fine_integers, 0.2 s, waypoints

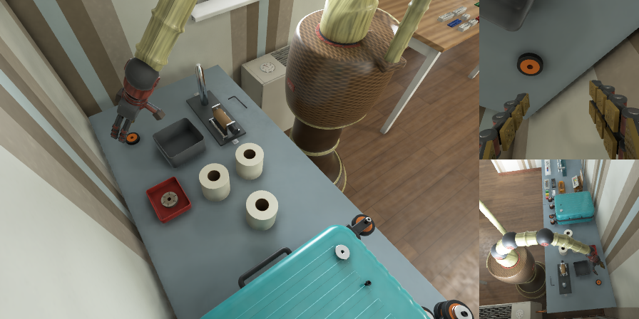R 834 52 157, 44 -27 -86, 57 82 3, 74. Base. Camera 652 736 828, -17 -54 -83, -95 32 -2
83374,5188,15663,7904,24925,-1725,7450,0,0,0

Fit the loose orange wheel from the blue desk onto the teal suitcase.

84203,1918,13921,8948,26592,-1730,7451,4,-10,-2
